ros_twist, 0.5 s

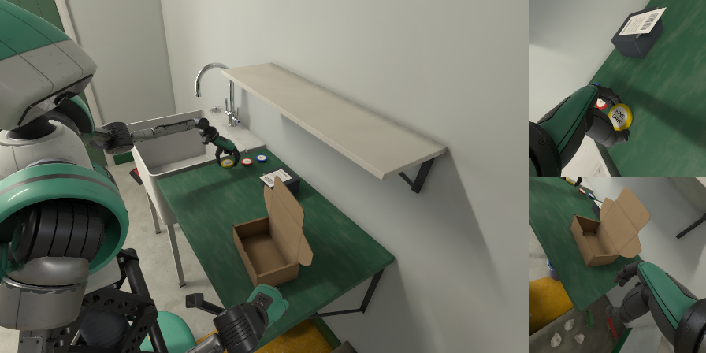R 308 -354 154, 12 7 -99, 85 51 14, 47, tips 15 16 124, 24 78 125, 7 78 125, -10 40 66, -21 39 59. L 587 381 48, 0 0 -100, -92 40 0, 48, tips 15 -15 124, 24 -78 125, 6 -79 125, -10 -41 57, -22 -41 51. Base. Camera 99 -642 807, 45 67 -59, 84 -53 5

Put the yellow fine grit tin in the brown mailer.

right_twist: {linear: {x: 0.000, y: 0.000, z: 0.000}, angular: {x: 0.00, y: 0.00, z: 0.00}}
right_gripper: {position: 0.047}
right_thumb: {thumb_x: 0.000, thumb_y: 0.000, thumb_z: 0.000}
right_index: {index_x: 0.000, index_y: 0.000, index_z: 0.000}
right_middle: {middle_x: 0.000, middle_y: 0.000, middle_z: 0.000}
right_ring: {ring_x: 0.000, ring_y: 0.000, ring_z: 0.000}
right_little: {little_x: 0.000, little_y: 0.000, little_z: 0.000}
left_twist: {linear: {x: -0.066, y: -0.173, z: 0.079}, angular: {x: -0.06, y: -0.11, z: 0.00}}
left_gripper: {position: 0.034}
left_thumb: {thumb_x: 0.000, thumb_y: -0.002, thumb_z: -0.001}
left_index: {index_x: -0.002, index_y: 0.000, index_z: 0.000}
left_middle: {middle_x: 0.000, middle_y: 0.000, middle_z: 0.000}
left_ring: {ring_x: -0.001, ring_y: -0.005, ring_z: -0.003}
left_little: {little_x: 0.000, little_y: 0.000, little_z: 0.000}
cmd_vel: {linear: {x: 0.000, y: 0.000}, angular: {z: 0.000}}
